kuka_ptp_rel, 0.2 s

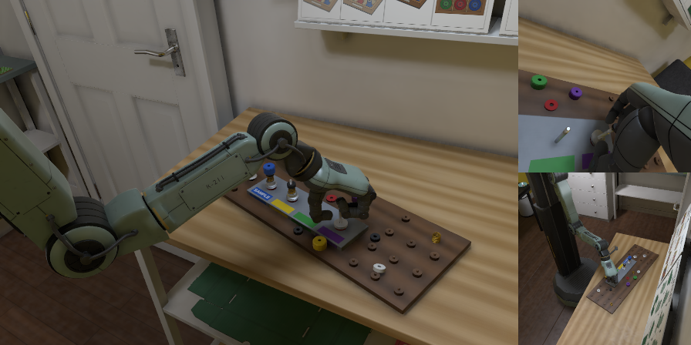R joints 9 9 96 -11 -70 18, 636 -111 852, 0 0 -100, 89 -45 0, 20, tips 22 29 129, 22 84 131, 8 52 89, -13 49 80. Torso joints 706. Base. Camera 142 -632 1473, 43 70 -57, 80 -58 -12

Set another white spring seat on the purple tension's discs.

PTP_REL {A1 -0.80, A2 1.35, A3 2.79, A4 -3.91, A5 -5.66, A6 2.95}
GRIP(18.1)
SET_thumb({thumb_x -0.1, thumb_y 1.6, thumb_z -0.3})
SET_index({index_x -0.1, index_y -1.4, index_z -1.0})
